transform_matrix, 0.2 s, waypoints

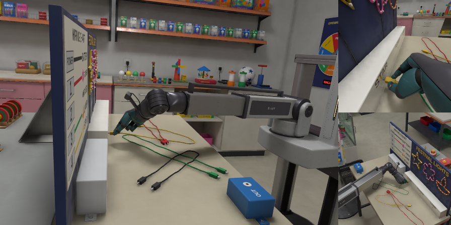R 887 19 53, 63 -9 -77, -14 -99 0, 0, tips 16 39 122, 16 61 122, 7 32 71, -8 29 65, -17 31 57. Base. Camera 994 972 363, -31 -92 -23, -95 30 7
matrix: 0.765 -0.140 0.628 0.887 -0.108 -0.990 -0.089 0.019 0.634 0.000 -0.773 0.053; gripper: 0.000; thumb: 0.016 0.039 0.122; index: 0.016 0.061 0.122; middle: 0.007 0.032 0.071; ring: -0.008 0.029 0.065; little: -0.017 0.031 0.057
base: 0.000 0.000 0.000

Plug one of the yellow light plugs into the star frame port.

matrix: 0.761 -0.174 0.625 0.892 -0.134 -0.985 -0.111 0.020 0.635 0.000 -0.772 0.051; thumb: 0.023 0.075 0.099; index: 0.024 0.023 0.102; middle: 0.007 0.032 0.070; ring: -0.009 0.029 0.063; little: -0.017 0.031 0.058
